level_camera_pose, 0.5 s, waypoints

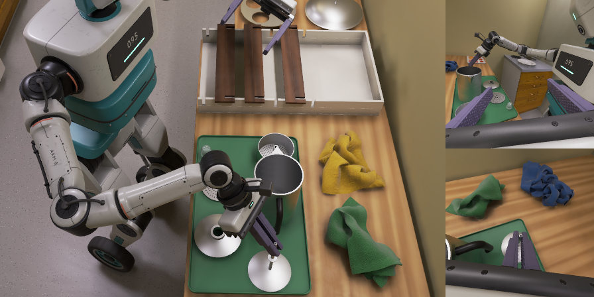R 122 1005 452, 51 81 -29, -49 0 -87, 7. L 66 857 1001, -53 18 -83, -82 -34 46, 128. Camera 1146, 0 81 59, 100 0 0
R530751363551581471451500413007 L516714500447518417418466546128

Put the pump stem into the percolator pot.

R530735362552581474456500410000
